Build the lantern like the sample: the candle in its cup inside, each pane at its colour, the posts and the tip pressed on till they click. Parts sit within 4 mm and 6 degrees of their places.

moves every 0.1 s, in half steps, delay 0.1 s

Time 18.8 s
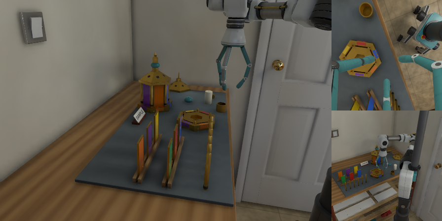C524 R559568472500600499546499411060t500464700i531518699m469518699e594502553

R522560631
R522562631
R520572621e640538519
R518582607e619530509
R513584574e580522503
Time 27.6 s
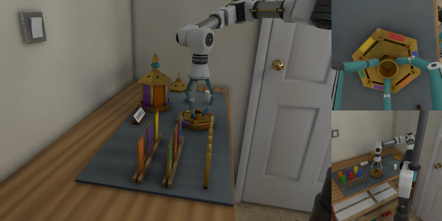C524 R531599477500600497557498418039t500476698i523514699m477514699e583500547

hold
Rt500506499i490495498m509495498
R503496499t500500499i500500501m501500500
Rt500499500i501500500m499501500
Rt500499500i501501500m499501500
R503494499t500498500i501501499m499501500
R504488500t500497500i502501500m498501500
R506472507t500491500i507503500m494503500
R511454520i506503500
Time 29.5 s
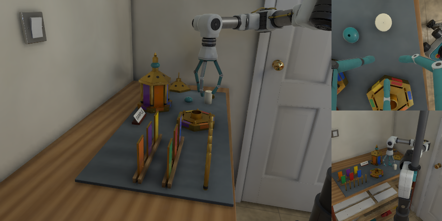C524 R545587515500600498557498418060t500464699i531519699m469518699e622513561

R538500596
R528516565
R516518533
hold
hold
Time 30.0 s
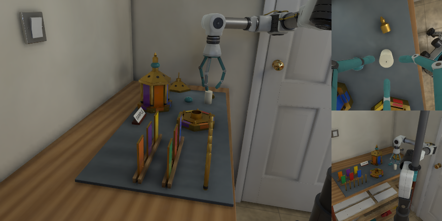C524 R553588533500600499557499418060t500464699i531519699m469518699e637515562

hold
R501498498
hold
hold
hold
R499498497
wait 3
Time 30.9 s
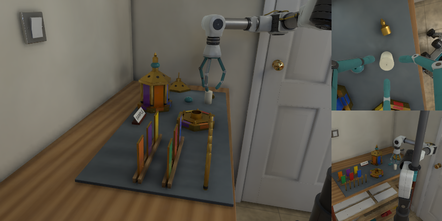C524 R553588534500600500557499418060t500464699i531519699m469518699e638515562

hold
R502516496502500501500i500499500m501499500e496508498
R502534496t500504500i494496499m506496499e496510498
R502544496t500501500i499499500m502499500e496510498
R501542498t500502500i497498500m503498500e496508498
R502528496i501501501m498501501
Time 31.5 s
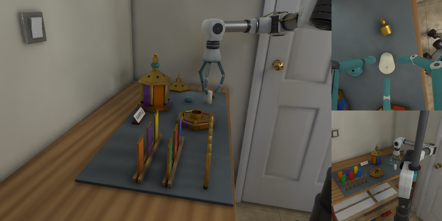C524 R553594534500600500557500418053t500466699i528516699m472516699e637516562

hold
hold
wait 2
Rt500504501i496497500m505497500
hold
R502498501t500505500i495497500m505497500
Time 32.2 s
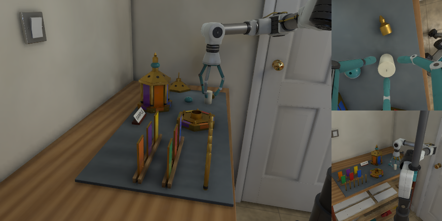C524 R553596534500600500557500418052t500468699i528516700m472516700e637517562

Rt500506500i495498500m505497500
Rt500506500i495498500m505497500
Rt500505500i496497500m505497500
Rt500506500i496497500m505497500
Rt500502499i498499499m503498499
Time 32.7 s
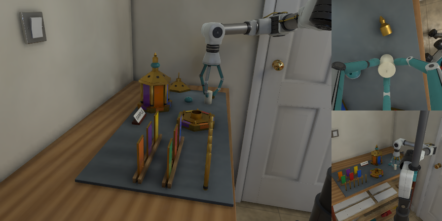C524 R553597534500600500557500418034t500477700i520512700m480512700e638517562

Rt500506498i493496497m508495497
Rt500510497i487493496m513492495
Rt500512496i485492495m515491494
hold
R500482496t500511497
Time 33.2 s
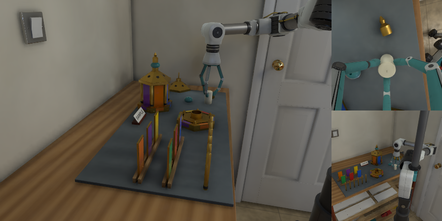C524 R553597534500600500557500418031t500478699i519511699m482511700e638517562

R500458491m514491495
R491434472e484494502
R481422441e456492500
R467430408
R459450383
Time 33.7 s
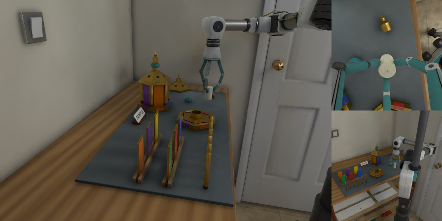C524 R552589531500600500557500418031t500479699i519512699m482511699e635516562

R452470367
R453482360
R452488358e372464473
R452488358e370462463
R451488360
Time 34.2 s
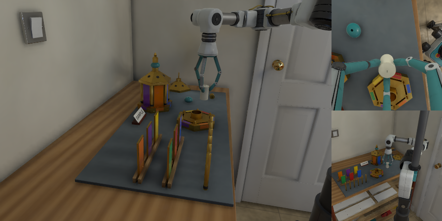C524 R542582506500600501557500418031t500479699i519512699m482511699e612509560

R452488362
R460498379
R471512408
R484518442499500502500
R494514473t500510497i486491495m515492495
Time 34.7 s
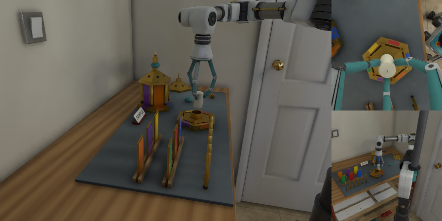C524 R532582480500600501557501418031t500479699i519512699m482511699e587501549

hold
hold
hold
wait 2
R504496500
hold
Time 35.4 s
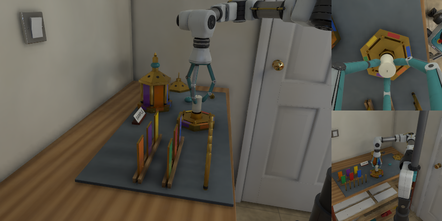C524 R531584477500600500557501418031t500479699i519511699m482511699e584500547

hold
R506498501498500499500
R505500502i485493495
R505502502
R504504500498500499500
R503510499
R503512499
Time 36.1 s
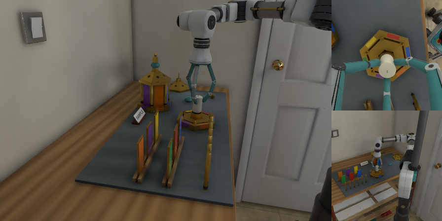C524 R532584477500600499557499418031t500479699i519512699m482511699e585500548

R503510499
hold
hold
hold
hold
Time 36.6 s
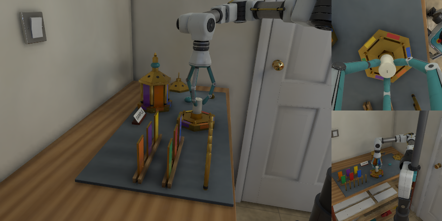C524 R532586477501600499557499418031t500479699i519512699m482511699e585500548

R503516499
R503532499
R503540499
R503534499
R503522499
hold
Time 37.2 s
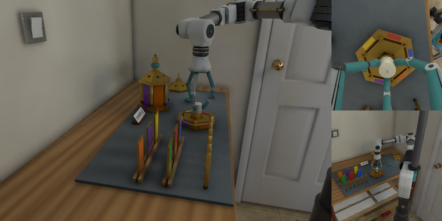C524 R532592477501600499557499418031t500479699i519512699m482511699e584501547

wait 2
Rt500507498i489494496m511494496
R503496499t500502500i496498499m504498499
R503494499t500499500i501500500m499500500
Rt500499500i501501500m499501500
R503492499t500498500i501501500m499501500
R503488497t500498500i502501500m498501500
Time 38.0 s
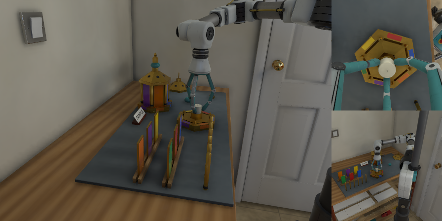C524 R532593477501600499557499418034t500477699i521513699m480512700e584501547

R504468495t500495500i505502500m495503500
R505444489500498500500t500492500i507504500m492504500
R506424472500480500500t500493500
R511416452502458501500i503501500
R512428435502438501500i501500500e466478474
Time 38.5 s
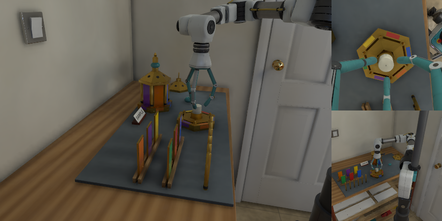C524 R532586476501600499559499419051t500468699i528517699m472516700e584500547

R513448427502426501500e460474467
R514468414500422500500e448470455
R517480400500422500500e439468446
R518486387500424500500e431468434
R519488384499424502500e431470425
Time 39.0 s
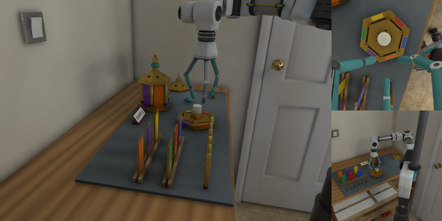C524 R534576461500600500590499456053t500467699i528517699m471517700e574495539

R520488382500424500500
R519490384500426500500
R518500396500436500500
R516516415500448500500
R511540446499466502500
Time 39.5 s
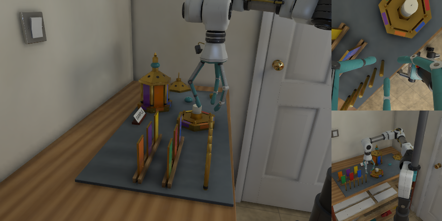C524 R537575438500600501600500506053t500467699i528517699m471517700e559489522

R508558473
R504564491e494518495
R503554497
R503534499
hold
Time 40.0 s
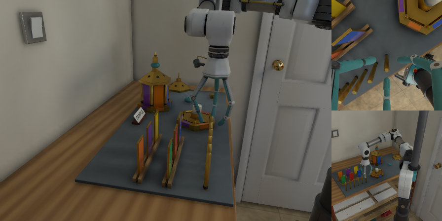C524 R538585431500600500598500521053t500467699i528517699m471517700e554491515

R503504499
hold
hold
Rt500502500i498499500m503498500
Rt500504500i496498500m505497500
Rt500504500i496498500
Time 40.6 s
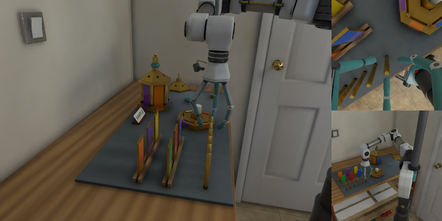C524 R538587431500600500598500521052t500468699i528516699m472516700e554491515

Rt500504500i496498500m505497500
Rt500504500i496497500m505497500
Rt500504500i496497500m505497500
Rt500504500i496498500m505497500
Rt500504500i496498500m505497500
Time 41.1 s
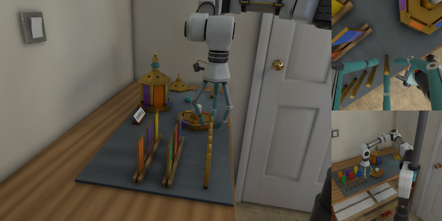C524 R538587431500600500598500521036t500475699i521512699m480511700e554491515

Rt500504500i496498500m505497500
Rt500504500i496498500m505497500
Rt500504500i496498500m505497500
Rt500504500i496498500m505497500
Rt500504501i496498501m505497500
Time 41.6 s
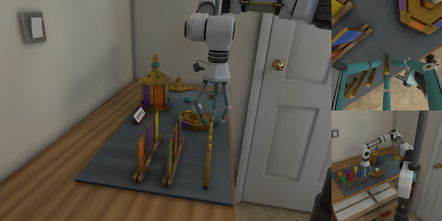C524 R538587431500600500598500521020t500482699i515509699m489507700e554491515

Rt500504500i496498500m505497499
Rt500505500i496497500m505497500
Rt500505500i495497500m504497500
Rt500501499i498498499m502499499
Rt500505497i492495496m507496496
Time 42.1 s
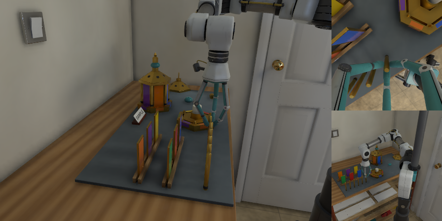C524 R538587431500600500598500521008t500487700i510506700m494503700e554491515

Rt500509496i488492494m512493494
Rt500511496i486492494m513493494
R503492499i488492495
R503470499i489491495m511493495
R502442505t500504499i494495498m505498498
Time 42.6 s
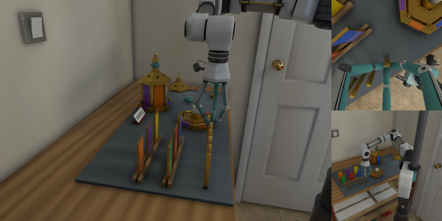C524 R538587431500600500598500521000t500491697i505505698m499500697e554491515

R500410524t500501500i498498499m502500499
R501394551t500500502i499499501m499501502
R498406587i498498501
R498430617t500503501
R497456639t500505500i495497500
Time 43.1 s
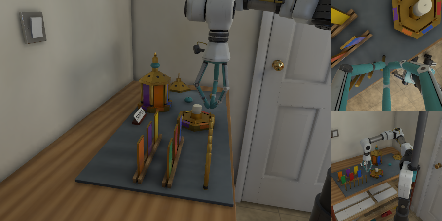C524 R537572437499600500598501521002t500490700i507505700m497501699e560488523

R495470647t500506500m501500500
R498482611501500498500t500503499i497498498m503499499
Rt500507497i491494496m509495497
R502494521t500511495i485491493m514492494
Rt500506498i492495497m507496497
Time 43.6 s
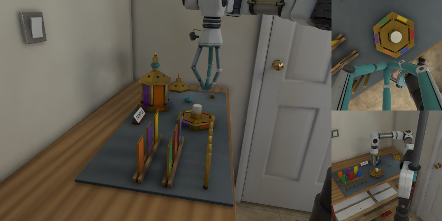C524 R537566462500600499598500521000t500493700i506503700m497502700e576494541

hold
Rt500505498i493496497m506496497
Rt500505498
hold
Ri493496497
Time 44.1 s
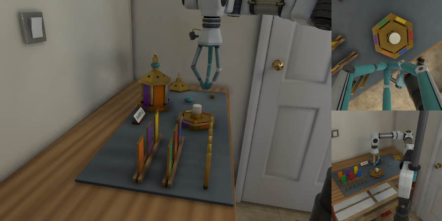C524 R536566462500600500598500521000t500494699i506503700m496502700e576494541

hold
Rt500504498m506496497
hold
Ri494496497
hold
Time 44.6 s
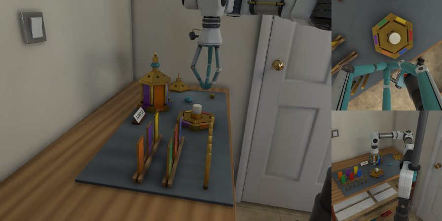C524 R536566462500600500598500521000t500493699i505503700m496502700e576494541

hold
Rm505496498
hold
hold
hold
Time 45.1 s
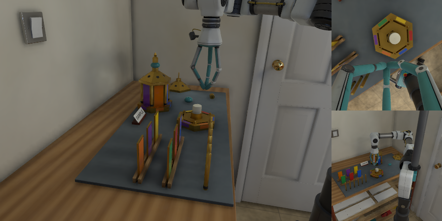C524 R536566462500600500598500521000t500493699i506502700m496502700e576494541

hold
Rm505497498
hold
hold
hold
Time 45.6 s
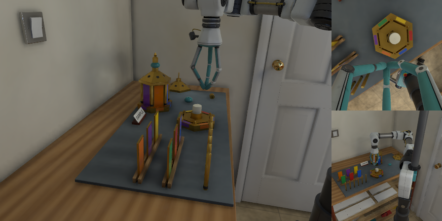C524 R536566462500600500598500521000t500493699i506502700m496502700e576494541

Rt500504499
Ri495497498
hold
hold
Rt500504498
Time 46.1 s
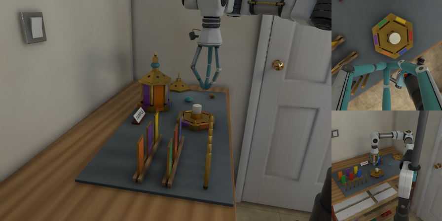C524 R536566462500600500598500521000t500493699i506502700m496502700e576494541

hold
hold
hold
hold
hold
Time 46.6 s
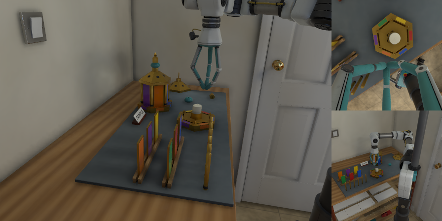C524 R536566462500600500598500521000t500493699i506502700m496502700e576494541

hold
hold
hold
Rm504497498
hold
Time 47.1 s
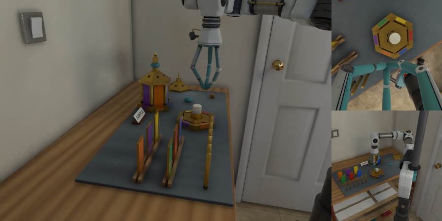C524 R536566462500600500598500521000t500493699i506502700m496502700e576494541

hold
hold
hold
hold
hold
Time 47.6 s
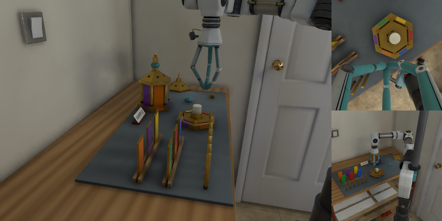C524 R536566462500600500598500521000t500493699i506502700m496502699e576494541

hold
hold
R505492480t500503499i496497498
R505490460t500500499i499499498m500500498
R506500428t500493500i507503499m492504500
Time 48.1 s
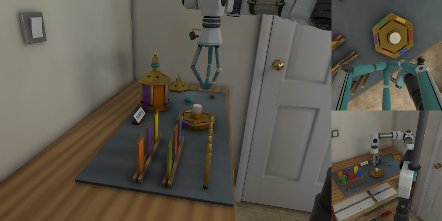C524 R537565461500600500598500521000t500493699i506502700m496502699e576494541

R509516403t500488500i512507500m486508500
R510530386t500489501i511507501m488507501
R511538382
R509544388t500499500i501501500m499501500e435490416
R509552401e445496423
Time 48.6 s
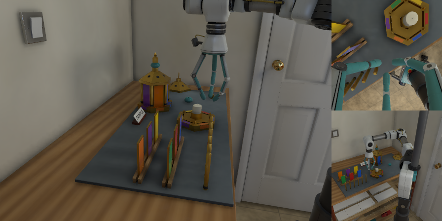C524 R537570442500600501598500521028t500480699i518509699m482509699e563490528

R509564432t500501500i499500500m501500500e463506446
R506574463e478518466
R503572488i499500500
R503560499
R504536500t500501500i499500500m501500500
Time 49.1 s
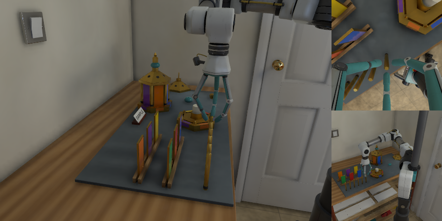C524 R538584431500600501598500521026t500481699i517509699m483509699e555491515

R503518499
R503504499
hold
hold
Rt500502500i498499500m502499500
Rt500504500i496498500m504498500
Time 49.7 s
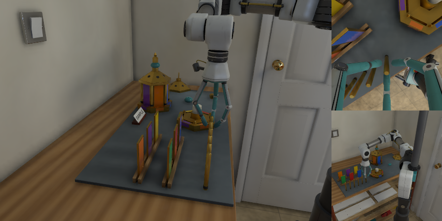C524 R538587431500600500598500521024t500482699i516509699m484509699e554493515

Rt500504500i496498500m504498500
Rt500504500i496498500m504498500
Rt500504500i496498500m504498500
Rt500504500i496498500m504498500
Rt500504500i496498500m504497500
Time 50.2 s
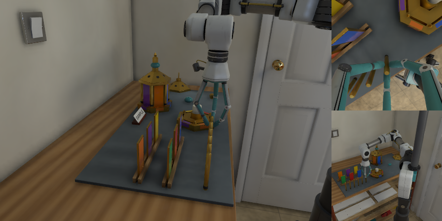C524 R538587431500600500598500521011t500488699i510506699m490506699e554493515

Rt500501499i498499499m502498499
Rt500505498i493496497m507496497
Rt500509496i488493494m512493494
R503494499t500511496i487492494m514492494
R503470499
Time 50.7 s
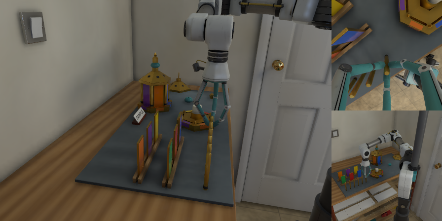C524 R538587431500600500598500521007t500490699i509505699m491505699e554493515

R503440503t500509497
R502410525i487493495
R501394551
R500406588
R498430617
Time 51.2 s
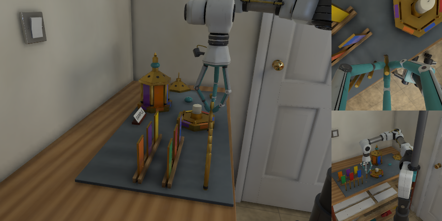C524 R538574436500600500598500521007t500490699i509505699m491505699e557490520

R497456639
R495470647
R494476649
R494478649
R494480649
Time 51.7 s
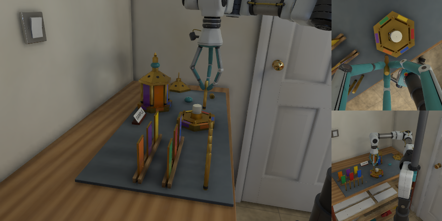C524 R536566464500600499598500521007t500490699i509505699m491505699e575495541

R496490645
R498520626
R499554600e579536540
R500570564
R501568531
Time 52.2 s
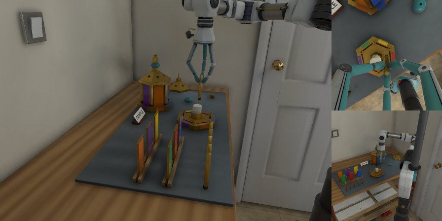C524 R535569490500600499598500521007t500490699i509505699m491505699e595502553

R502546510
hold
hold
R503500499
hold
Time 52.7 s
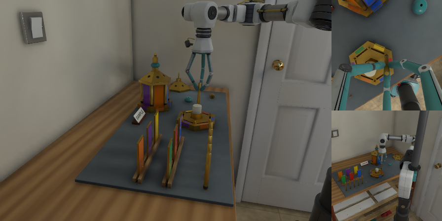C524 R535577492500600500598500521007t500490699i509505699m491505699e598504555

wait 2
R501498498498500499500
R501500498
R501502498499500497500
R503504499
R503508499
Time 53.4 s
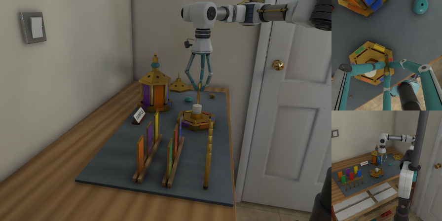C524 R535577492501600499598499521007t500490699i509505699m491505699e598504555

R503512497
R503518497
R503518499
R503514499
hold
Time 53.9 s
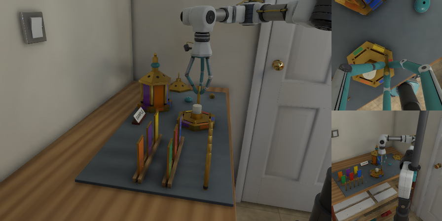C524 R535581492502600499598498521007t500490699i509505699m491505699e597504555

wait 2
R503498499t500505499i493497498m506496498
Rt500499500i500500501m500500501
R503496499i501500500m499500500
R503496499t500498500i501501500m499501500
R503494499t500498500i502501499m499501499
R503488499t500498500m498501500
R503466499t500496500i505503500m495502500
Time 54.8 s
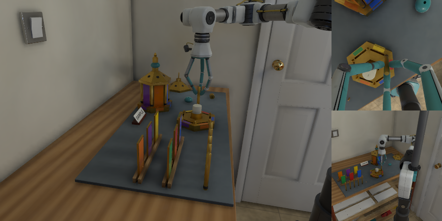C524 R535581492502600499598499521012t500487699i511506699m490507699e597504555

R502438495t500496500
R504410477
R505396454t500498500m499501500
R506414424
R505444397500500500500t500499501
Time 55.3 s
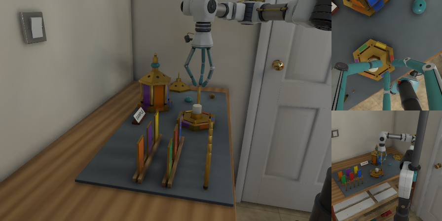C524 R535569490501600499598499521023t500482699i515509699m485509699e596503554

R505480382
R506502375499500502500e422466445
R506516375e423464441
R507520376e422466434
R507522378e423466428
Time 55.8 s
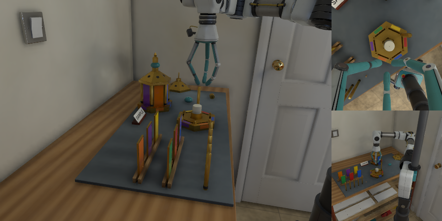C524 R535564468501600500598499521024t500481700i516509699m485509699e580496544

R507524378e423472422
R505522377499500502500
R505522377
R506522375
R507524378
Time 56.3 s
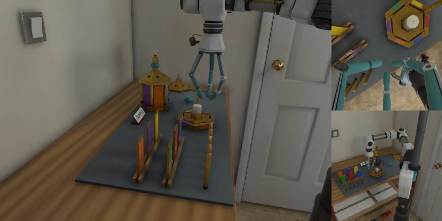C524 R535569443500600500598500521024t500481700i516509699m485509699e563489527

R506530384
R506540400e453502413
R504556432e468510435
R505570465
R503568488499500502500
